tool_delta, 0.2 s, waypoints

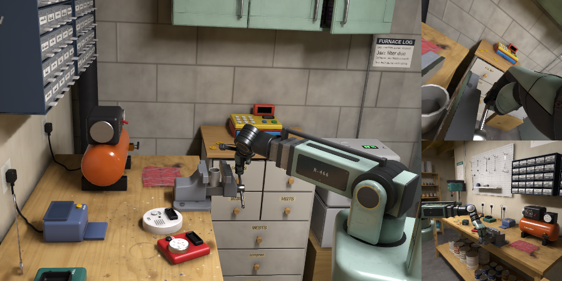R 136 646 1514, 0 98 19, 8 -19 98, 0, tips 15 43 124, 24 50 125, 6 50 125, -10 43 57. Camera 738, 2 33 94, 100 -5 0

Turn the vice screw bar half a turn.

R500504480499499501501t501508497i499496498m500497498r500500499
